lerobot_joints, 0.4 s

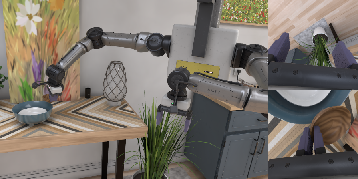R joints 26 92 -60 85 76 -65 29, 298 -730 885, -16 -29 -94, -44 -83 33, 7. L joints 75 18 -82 106 77 -97 86, 449 2 999, 0 0 -100, 0 -100 0, 94. Torso joints 371. Base. Camera 1214 171 1367, -87 -38 -31, -43 90 8
{"right_j1.pos": 26.3, "right_j2.pos": 92.2, "right_j3.pos": -60.1, "right_j4.pos": 85.0, "right_j5.pos": 75.6, "right_j6.pos": -65.2, "right_j7.pos": 29.4, "right_grip.pos": 8, "left_j1.pos": 75.1, "left_j2.pos": 18.3, "left_j3.pos": -81.8, "left_j4.pos": 105.8, "left_j5.pos": 77.2, "left_j6.pos": -97.0, "left_j7.pos": 85.7, "left_grip.pos": 100, "t1.pos": 370.9, "forward.pos": 0.0, "left.pos": 0.0, "turn_left.pos": 0.0}

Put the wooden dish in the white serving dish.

{"right_j1.pos": 33.9, "right_j2.pos": 79.7, "right_j3.pos": -53.5, "right_j4.pos": 67.7, "right_j5.pos": 68.1, "right_j6.pos": -71.3, "right_j7.pos": 9.5, "right_grip.pos": 0, "left_j1.pos": 75.0, "left_j2.pos": 18.3, "left_j3.pos": -81.8, "left_j4.pos": 105.8, "left_j5.pos": 77.2, "left_j6.pos": -97.0, "left_j7.pos": 85.7, "left_grip.pos": 100, "t1.pos": 370.9, "forward.pos": -0.1, "left.pos": 0.1, "turn_left.pos": 0.0}
